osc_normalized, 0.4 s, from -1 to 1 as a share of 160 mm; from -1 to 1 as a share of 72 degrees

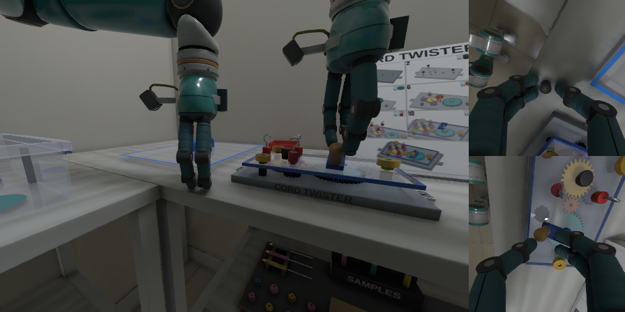R 445 18 80, 9 -3 -100, 97 21 8, 23, tips 0 -22 146, 12 18 146, -12 18 147. L 374 213 17, -1 0 -100, 89 46 -1, 21, tips 0 19 146, 12 -19 147, -12 -19 147. Base. Head 28 12. Camera 169 44 104, 86 46 -21, 47 -88 0

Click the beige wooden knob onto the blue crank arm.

[-0.001, -0.001, -0.053, 0.000, 0.000, 0.000, 0.68, 0.000, 0.000, 0.000, 0.000, 0.000, 0.000, 0.000, 0.000, 0.000, 0.000, 0.000, 0.000, 0.000, 0.000, 0.000, 0.61, 0.000, 0.007, -0.004, 0.000, 0.000, 0.000, 0.000, 0.000, 0.000, 0.000, 0.000, 0.000, 0.000, 0.000]
